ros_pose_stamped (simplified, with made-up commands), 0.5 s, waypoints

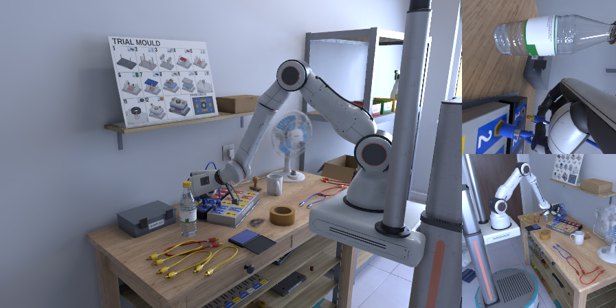R 750 142 74, 63 -43 -64, 57 82 2, 0, tips 21 52 152, 26 81 156, 9 64 89, -14 61 79, -31 59 72. Base. Camera -311 1085 641, 65 -71 -25, -74 -67 0
pose: {position: {x: 0.7504, y: 0.1424, z: 0.0743}, orientation: {x: 0.276, y: 0.863, z: -0.119, w: 0.406}}
gripper: {position: 0.0000}
thumb: {thumb_x: 0.0207, thumb_y: 0.0523, thumb_z: 0.1523}
index: {index_x: 0.0264, index_y: 0.0810, index_z: 0.1562}
middle: {middle_x: 0.0094, middle_y: 0.0642, middle_z: 0.0890}
ring: {ring_x: -0.0141, ring_y: 0.0609, ring_z: 0.0793}
little: {little_x: -0.0311, little_y: 0.0595, little_z: 0.0720}
base: {forward: 0.0000, left: 0.0000, turn_left: 0.000}

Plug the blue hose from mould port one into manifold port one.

pose: {position: {x: 0.7464, y: 0.1471, z: 0.0724}, orientation: {x: 0.280, y: 0.862, z: -0.113, w: 0.408}}
thumb: {thumb_x: 0.0265, thumb_y: 0.0658, thumb_z: 0.1474}
index: {index_x: 0.0285, index_y: 0.0672, index_z: 0.1494}
middle: {middle_x: 0.0094, middle_y: 0.0642, middle_z: 0.0880}
ring: {ring_x: -0.0147, ring_y: 0.0616, ring_z: 0.0781}
little: {little_x: -0.0311, little_y: 0.0604, little_z: 0.0705}
base: {forward: 0.0000, left: -0.0001, turn_left: 0.000}
